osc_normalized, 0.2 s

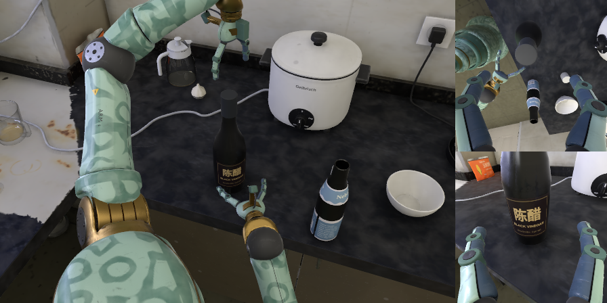R 325 263 106, 23 96 -17, 97 -23 0, 83, tips 0 -50 96, 0 49 97. L 350 367 343, 0 0 -100, 93 38 0, 75, tips 0 43 97, 0 -43 97. Camera 64 -225 763, 30 64 -71, 90 -43 -1

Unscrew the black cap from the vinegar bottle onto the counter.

[0.000, 0.000, 0.000, 0.000, 0.000, 0.000, -1.00, 0.000, 0.000, 0.000, 0.000, 0.000, 0.000, -0.005, 0.000, -0.002, 0.000, 0.000, 0.000, -0.80, 0.000, 0.000, 0.000, 0.000, 0.000, 0.000]
